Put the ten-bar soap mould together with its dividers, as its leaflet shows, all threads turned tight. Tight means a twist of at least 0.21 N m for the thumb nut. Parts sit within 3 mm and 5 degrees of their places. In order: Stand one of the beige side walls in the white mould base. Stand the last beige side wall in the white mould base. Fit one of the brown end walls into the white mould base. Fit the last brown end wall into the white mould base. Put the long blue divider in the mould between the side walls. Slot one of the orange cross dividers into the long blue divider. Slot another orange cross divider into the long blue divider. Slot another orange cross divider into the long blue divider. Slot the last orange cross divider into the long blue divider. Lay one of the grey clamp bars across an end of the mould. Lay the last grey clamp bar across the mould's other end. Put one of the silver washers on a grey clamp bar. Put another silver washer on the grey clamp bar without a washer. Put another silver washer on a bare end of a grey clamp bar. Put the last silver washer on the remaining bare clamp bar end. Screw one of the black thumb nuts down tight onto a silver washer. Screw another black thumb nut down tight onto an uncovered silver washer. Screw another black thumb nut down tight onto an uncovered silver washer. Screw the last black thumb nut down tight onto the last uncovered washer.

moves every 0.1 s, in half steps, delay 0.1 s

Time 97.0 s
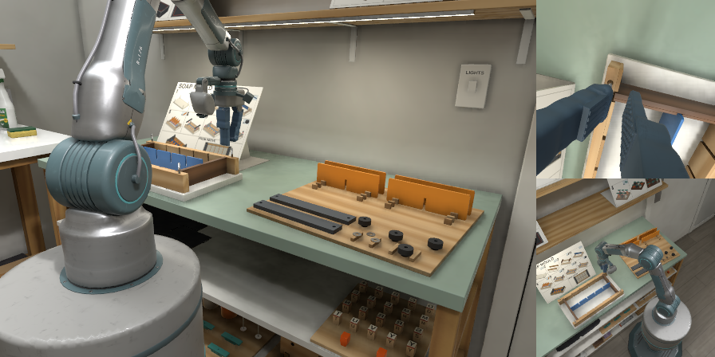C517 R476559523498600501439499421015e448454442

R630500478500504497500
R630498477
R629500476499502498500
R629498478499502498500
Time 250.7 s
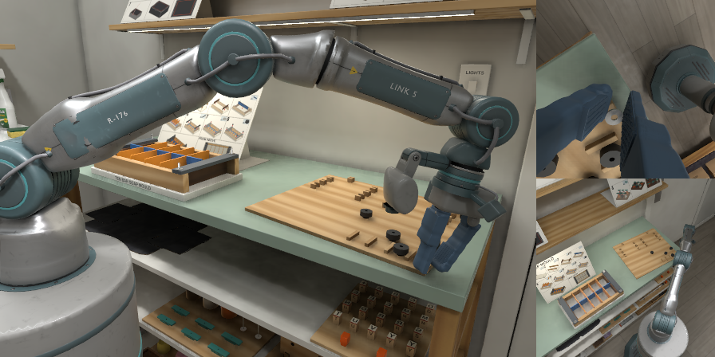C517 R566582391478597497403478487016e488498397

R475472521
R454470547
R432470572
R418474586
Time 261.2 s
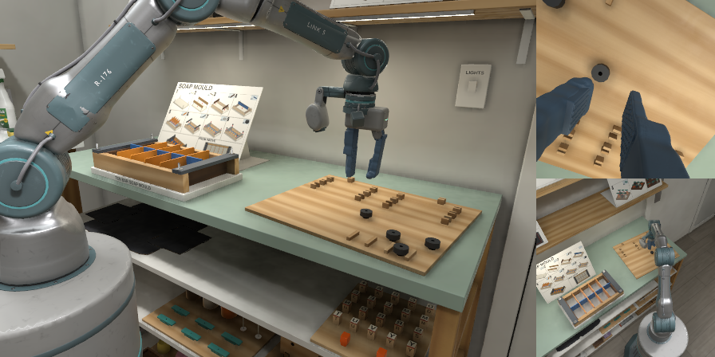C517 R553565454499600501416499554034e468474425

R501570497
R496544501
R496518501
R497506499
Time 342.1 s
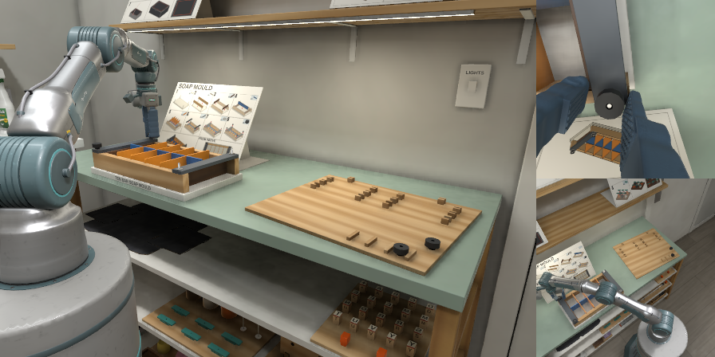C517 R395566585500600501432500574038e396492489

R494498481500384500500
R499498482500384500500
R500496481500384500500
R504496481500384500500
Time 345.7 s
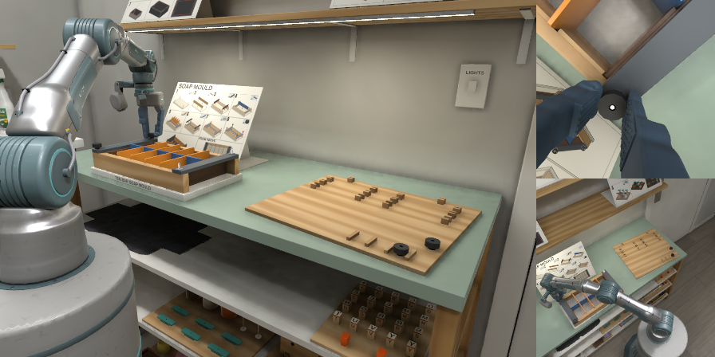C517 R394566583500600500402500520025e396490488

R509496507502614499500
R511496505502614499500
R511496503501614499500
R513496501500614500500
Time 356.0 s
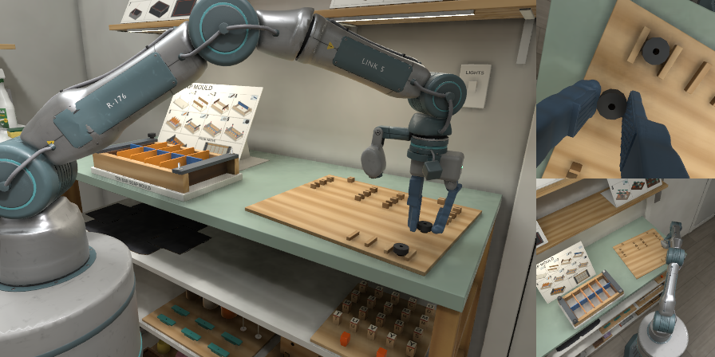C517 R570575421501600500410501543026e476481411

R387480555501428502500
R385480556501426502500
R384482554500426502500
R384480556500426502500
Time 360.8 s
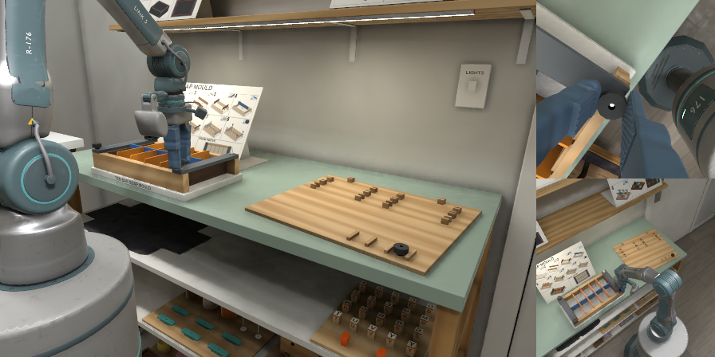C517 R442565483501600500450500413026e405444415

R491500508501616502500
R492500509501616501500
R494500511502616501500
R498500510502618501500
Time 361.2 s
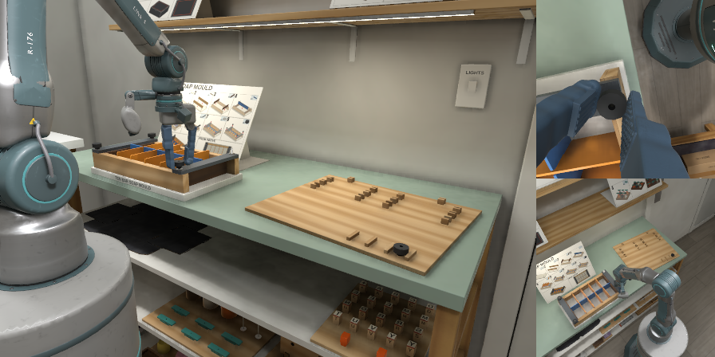C517 R440565484500600500406500467026e405444416

R502500511502618500500
R504500510502618500500
R506500509502616500500
R507500508502616499500
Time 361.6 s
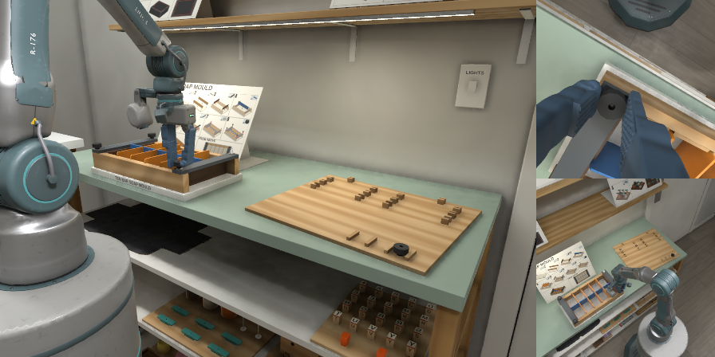C517 R440565487500600501417500556026e406445418

R510500508502618499500
R513500504501618499500
R513500501500618500500
R513500499500616500500
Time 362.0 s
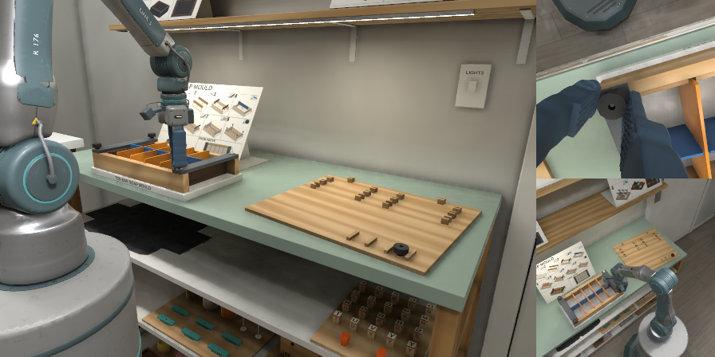C517 R443565489500600500485500599026e407445420

R513500496500616498500
R514500493500616498500
R512500491500618500500
R510500488500618500500
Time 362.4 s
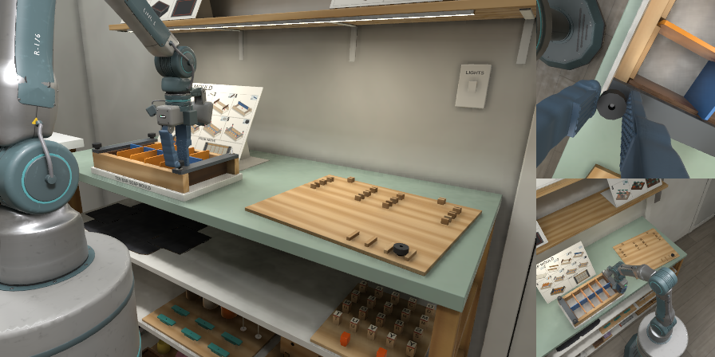C517 R445565488500600501562500579026e408445420

R507500487499618498500
R504500485498616499500
R503500486500614500500
R500500485500596500500
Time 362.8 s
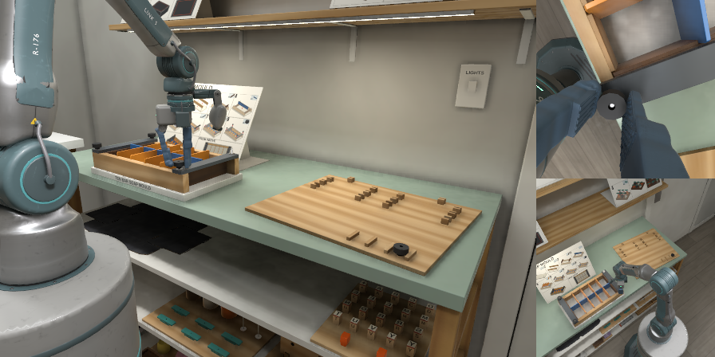C517 R447565486500600501600500509026e408445419

R499500490498574500500
R499500492498542500500
hold
hold
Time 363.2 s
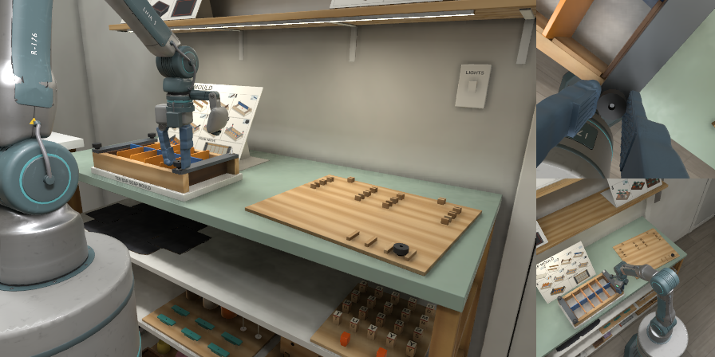C517 R446565485500600500597500475026e407445419

hold
R499500498500500500511
hold
hold
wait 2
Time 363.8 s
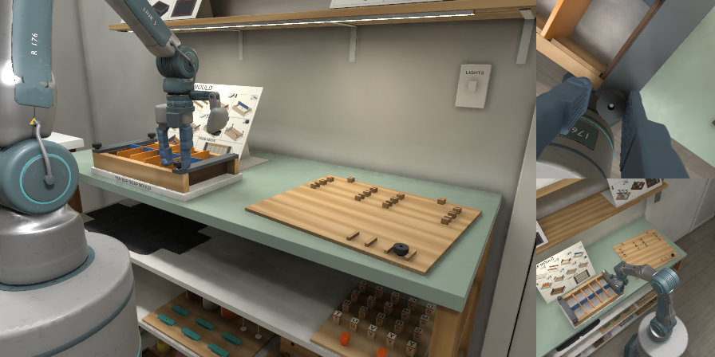C517 R447566485500600500597500475038e408445419

hold
R500496500500484500500
R503496503500458500500
R504496509500426500500
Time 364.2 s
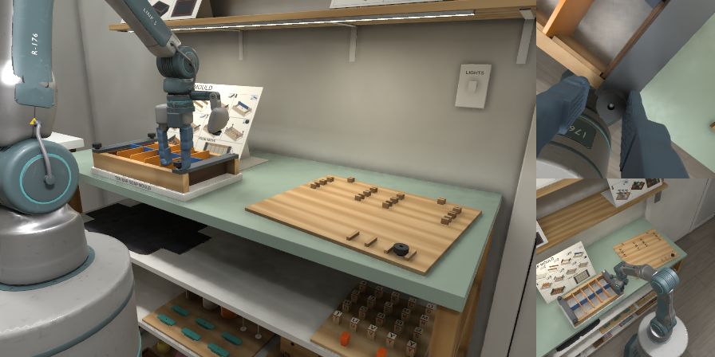C517 R447566485500600500599500487038e408445419

R502496512500402500500
R496498512500390500500
R491498512502386500500
R488498512503384499500
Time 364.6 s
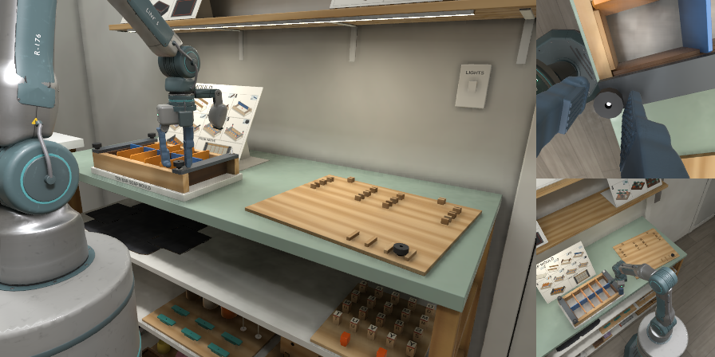C517 R447565488500600500582500557038e408445421

R486498510501384498500
R486498505500386500500
R483498503500386500500
R483498500500386500500
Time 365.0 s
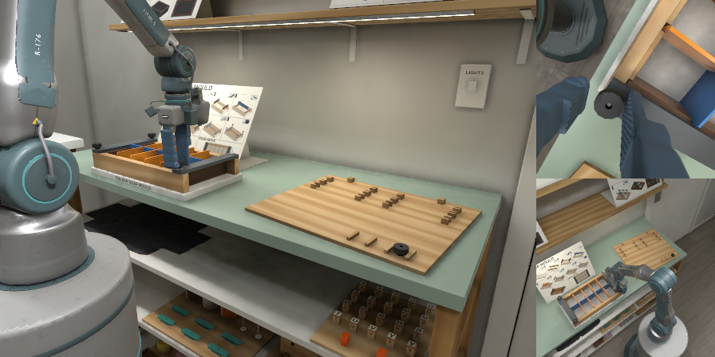C517 R444565490501600501514499599038e408445421

R483498496500384500500
R484498493500384502500
R486498490499384502500
R487498486500386500500
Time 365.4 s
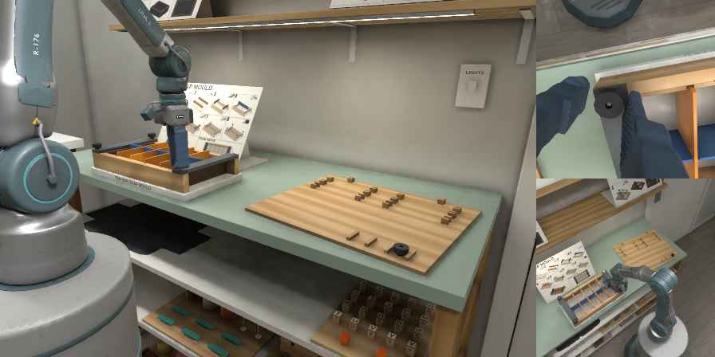C517 R441565489500600501437500578038e406445420

R488496486500386500500
R492496484500386500500
R495498482500384500500
R499498482500384500500
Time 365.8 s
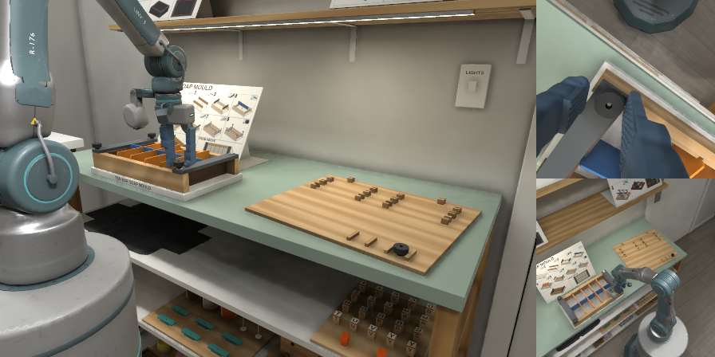C517 R439565486500600501400500508038e405444417

R503498484500384500500
R506498485500386500500
R510498484498386499500
R511498485498386499500
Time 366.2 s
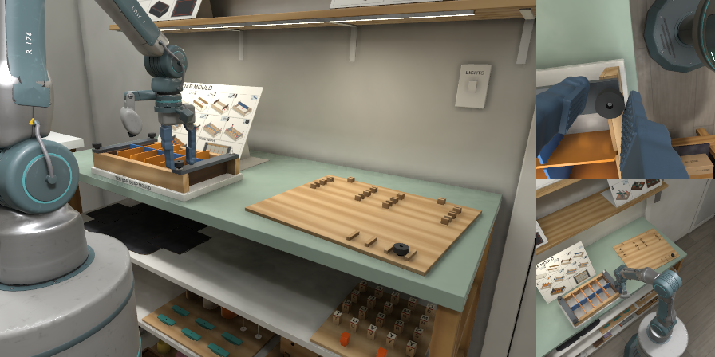C517 R440565483500600501426500433038e405444415

R512498489500384500500
R512498493500384500500
R515498495499384498500
R514498499500396498500
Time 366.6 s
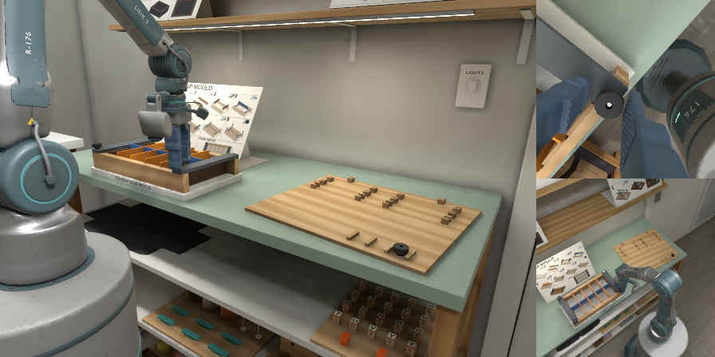C517 R443565481499600500498500400038e405444415

R510498504500416500500
R505498505500444500462
R501498502501474498500
hold
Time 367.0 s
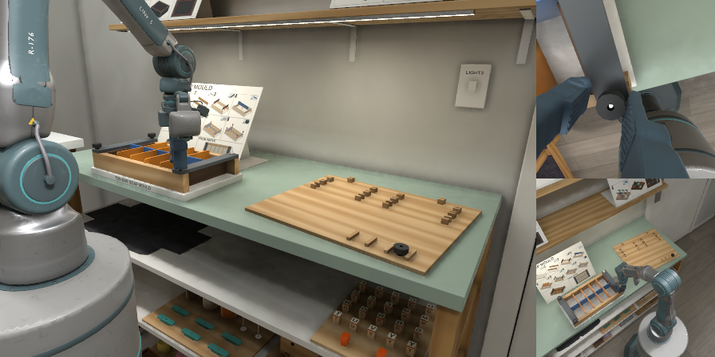C517 R445565482499600500540500408029e406445417

hold
R497498497502514501500
R493498497502538501500
R491498496500568500500
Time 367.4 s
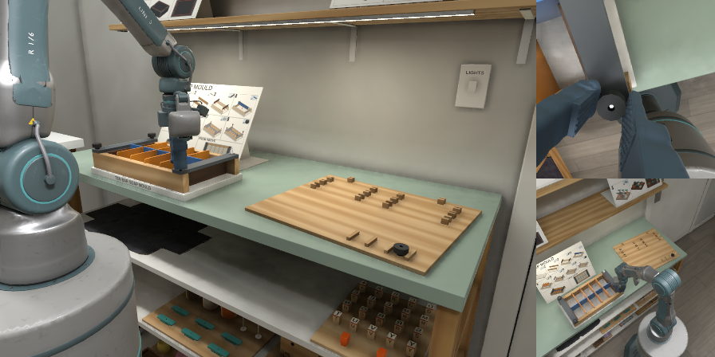C517 R445565482500600500530500405027e406444416

R486498498500594500500
R484498499500610500500
R484498502500616502500
R485498505502616502500
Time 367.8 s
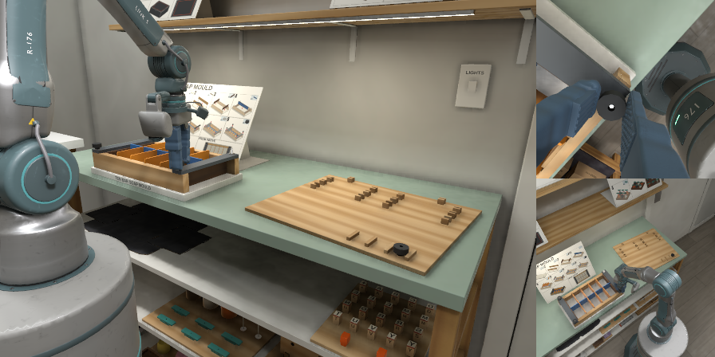C517 R442565482500600500459500409027e405444416

R488498508503616501500
R490498510501616502500
R492498512501616501500
R495498513502616501500
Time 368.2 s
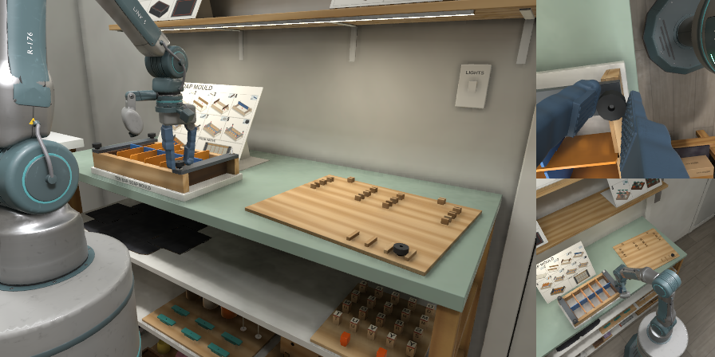C517 R440565484500600500409500459027e405444416

R497498514502616501500
R502498514502616500500
R505498514502616500500
R508498512502616499500
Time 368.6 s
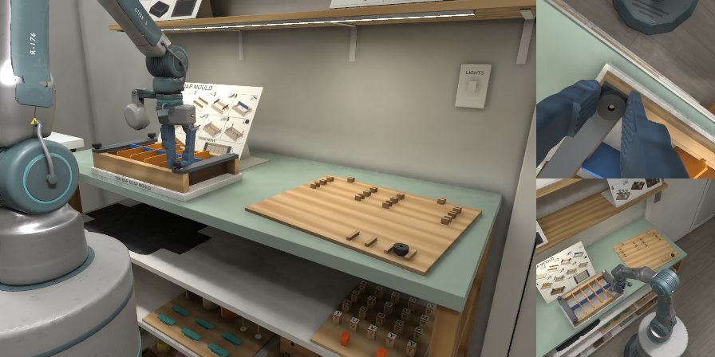C517 R440566487500600500408500539027e406445418

R510498510502616499500
R512498508502616499500
R514498505501616498500
R514498502501616498500
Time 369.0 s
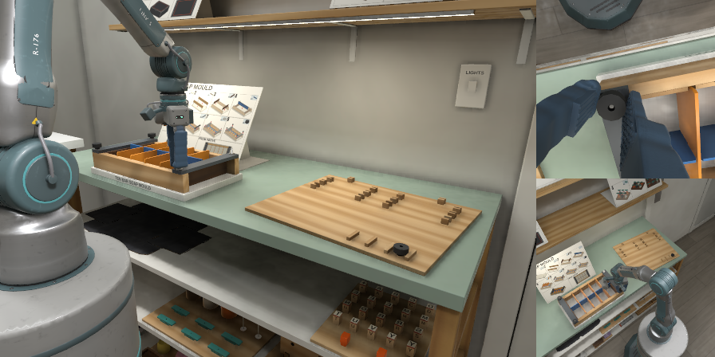C517 R442566489500600500476500597027e407445420

R515498498500616498500
R514498495500616498500
R513498492500616498500
R511498489499616498500
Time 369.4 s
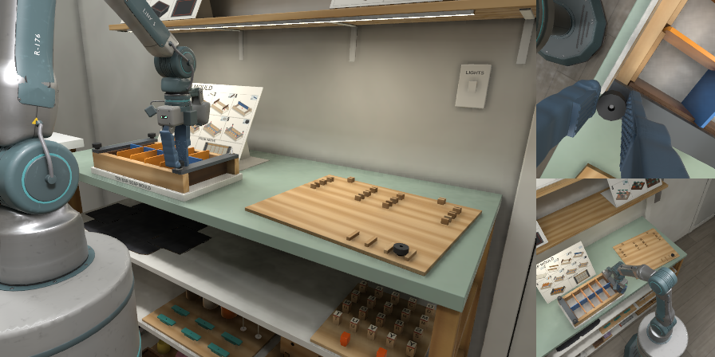C517 R445566489500600501555500584027e408445421

R510498486499616498500
R507498484500616500500
R505498484500616500500
R502498484498604499500
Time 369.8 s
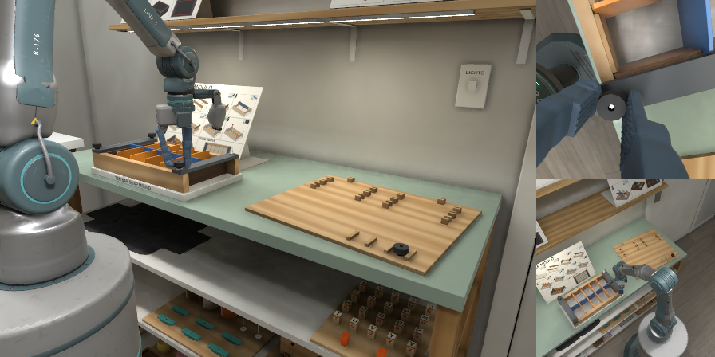C517 R446566487500600501596500527027e408445420

R500498486498584500500
R498498490498556500500
R499498494498526500500
hold
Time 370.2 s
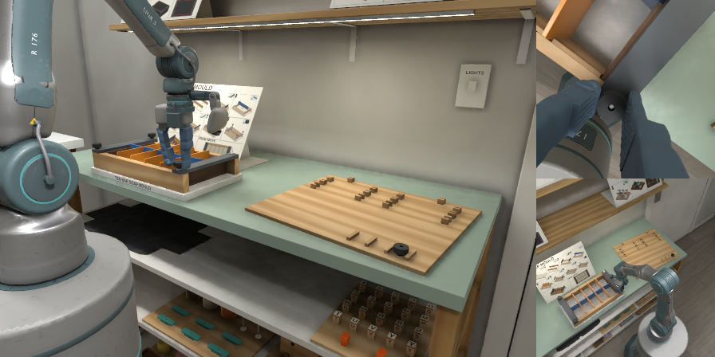C517 R447566485500600501597500474027e407445419

R499498496500500500500
hold
hold
R499498496500500500511
hold
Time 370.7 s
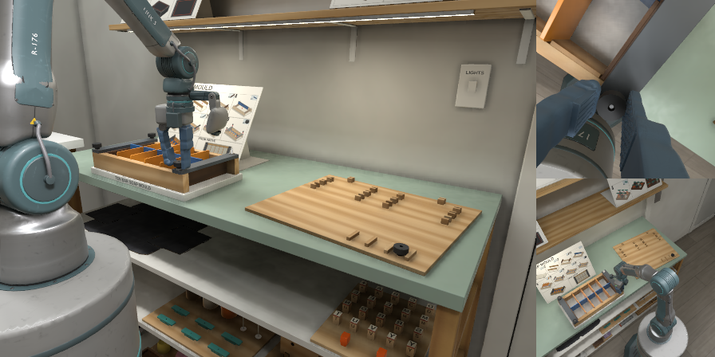C517 R447566485500600500596500473027e407445419

hold
hold
R501498502500486500500
R504498505500462500500
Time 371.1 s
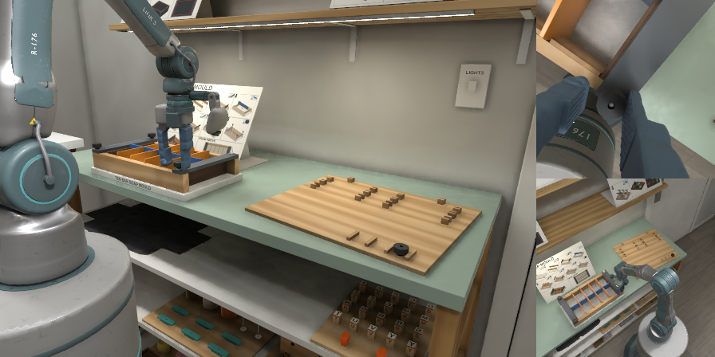C517 R447566485500600500596500474038e408445419

R504498507500432500500
R502498510500406500500
R496498512500390500500
R492498513500384500500
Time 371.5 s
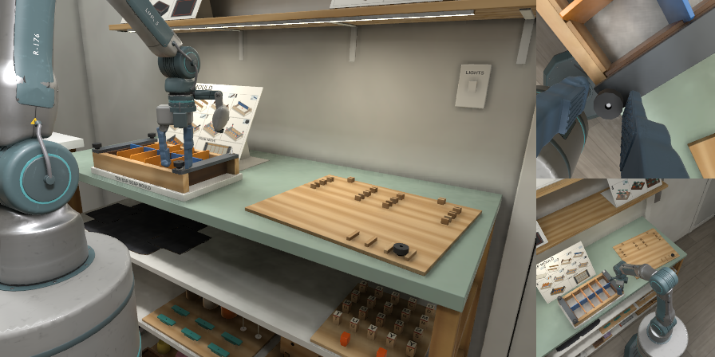C517 R447566486500600500599500516038e408445420

R489498513500382500500
R486496510502384501500
R486496506503384500500
R484498501502384499500
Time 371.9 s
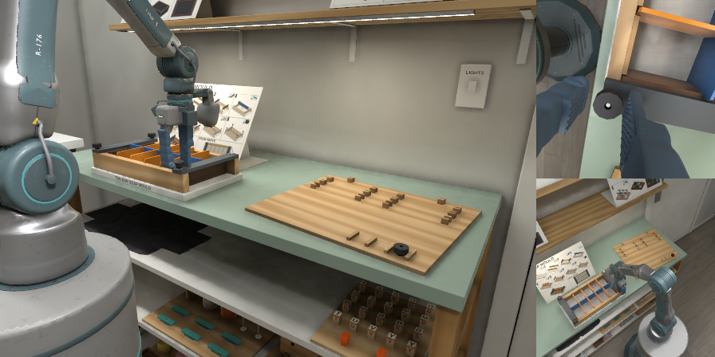C517 R445566489500600500547500588038e408445421

R482498499500384500500
R482498499500384500500
R484498496500384500500
R484498490500384500500
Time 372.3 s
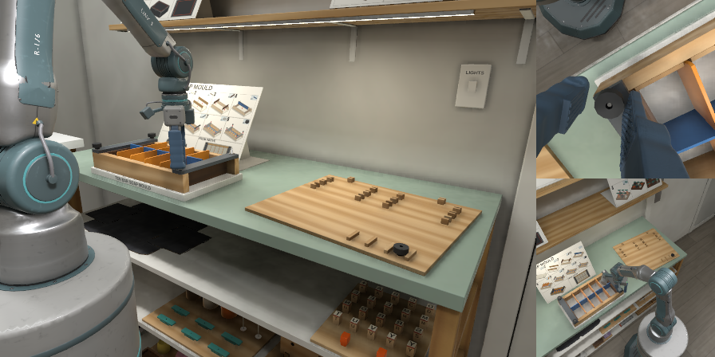C517 R442566489501600501467499594038e407445420

R486498487500384500500
R489498484500384500500
R494498484498384501500
R495498482498384501500
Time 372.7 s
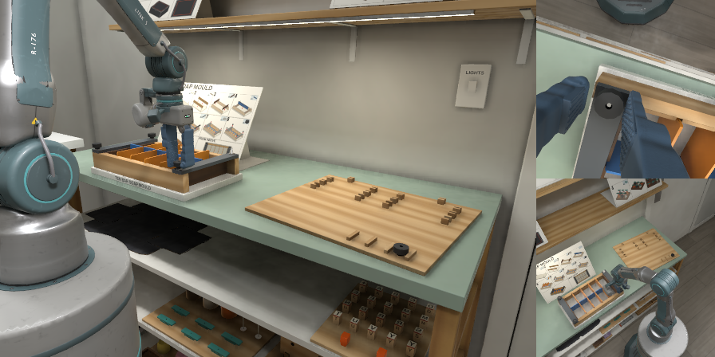C517 R439566487501600501408500540038e405445418

R499498484500384500500
R500498482500384500500
R506498483500384500500
R507498483500384500500
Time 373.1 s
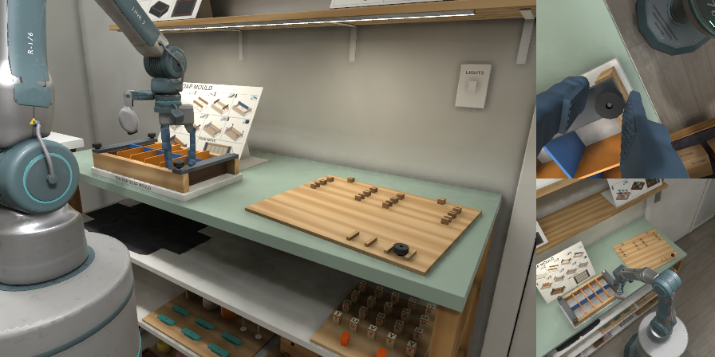C517 R439566484500600501405500469038e405444416

R511498488500384500500
R512498489498384499500
R515498494499384498500
R515498495499384498500
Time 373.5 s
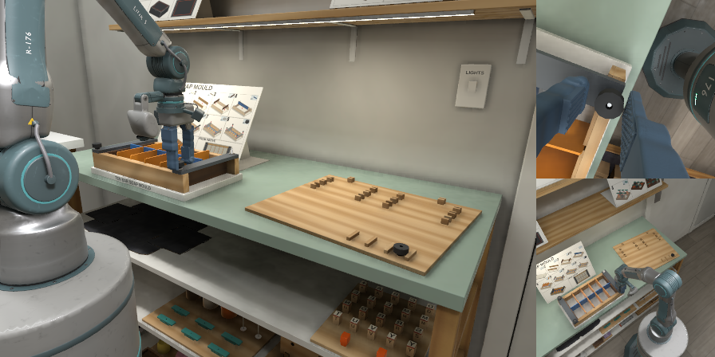C517 R442566482499600501458500409038e405444415

R514498499500394500500
R508498502500414500500
R505498505500444498462
R501496503501474498500
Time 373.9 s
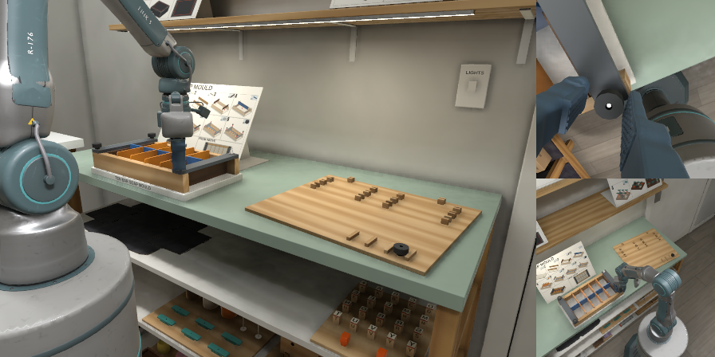C517 R445566482499600500535500406038e406445417

hold
hold
hold
R499498497
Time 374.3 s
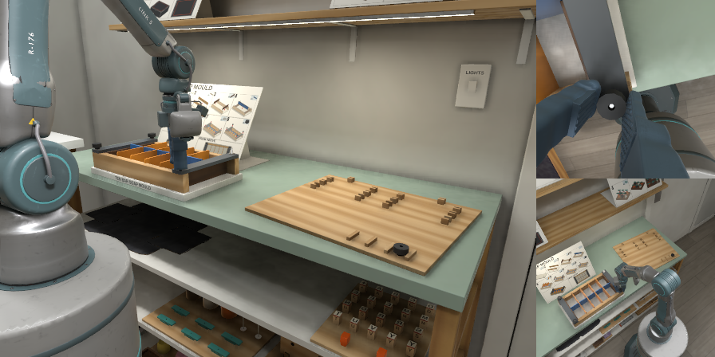C517 R445566482500600500540500409027e406445417

R497498497502514501500
R495498498502538501500
R491498496502568501500
R488498498500594500500
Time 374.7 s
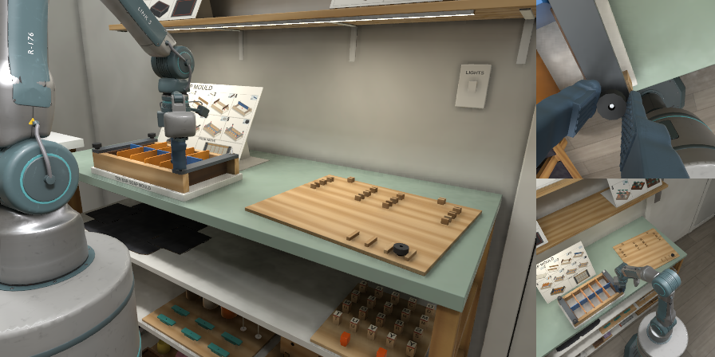C517 R444566482500600500517500401026e406444416

R486498500500610500500
R486498502500616502500
R487498505500616502500
R488498508501616502500
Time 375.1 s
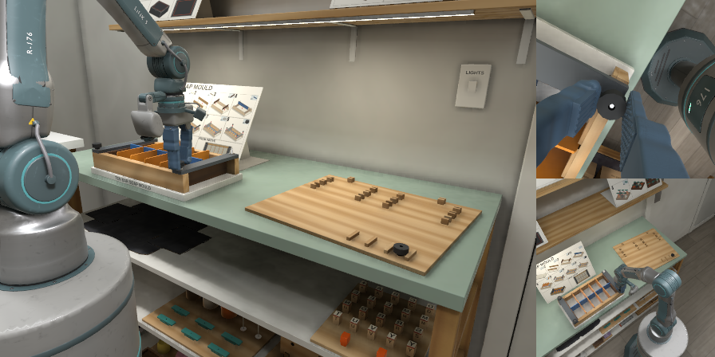C517 R441566483500600500441500419026e405444416

R492498509501616502500
R493498510501616501500
R496498511502616501500
R498498512502616501500
